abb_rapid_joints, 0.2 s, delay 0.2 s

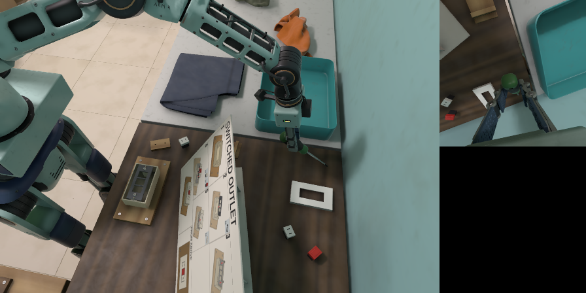R joints -30 71 -32 57 38 46 4, 733 187 908, 26 3 -97, 11 99 6, 31. Torso joints 456. Base. Camera 611 -326 1601, -11 54 -83, 98 18 -1
MoveAbsJ [-30.3,70.7,-32.3,56.6,38.1,46.1,4.5], vmax, fine, tool0;
g_MoveTo 31.4;
Set_torso [455.9];
Set_base [0.0,0.0,0.0];

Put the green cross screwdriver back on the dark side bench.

MoveAbsJ [-29.1,75.1,-30.2,54.1,38.2,47.9,5.3], vmax, fine, tool0;
g_MoveTo 20.5;
Set_base [-0.1,0.0,0.0];
